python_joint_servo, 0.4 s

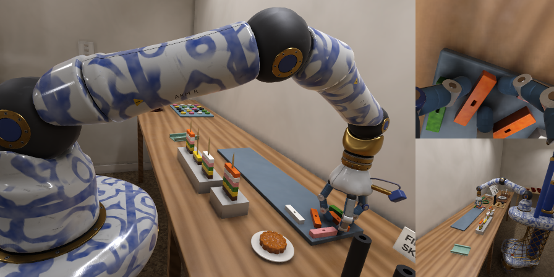R joints 16 64 31 61 -32 62 -156, 664 -19 29, -1 -1 -100, -99 17 0, 31, tips 0 -24 146, 20 12 147, -20 12 146. Torso joints 527. Base. Camera 167 -382 383, 34 89 -31, 94 -33 7
arm.servo_j([0.285, 1.123, 0.535, 1.066, -0.552, 1.089, -2.728])
arm.gripper.move(0.031)
arm.move_thumb(0.000, -0.024, 0.146)
arm.move_index(0.020, 0.012, 0.147)
arm.move_middle(-0.020, 0.012, 0.146)
torso.move(0.527)
base.move(0.000, 0.000, 0.000)

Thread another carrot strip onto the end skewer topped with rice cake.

arm.gripper.move(0.020)
arm.move_thumb(0.000, -0.018, 0.146)
arm.move_index(0.015, 0.009, 0.147)
arm.move_middle(-0.016, 0.009, 0.146)
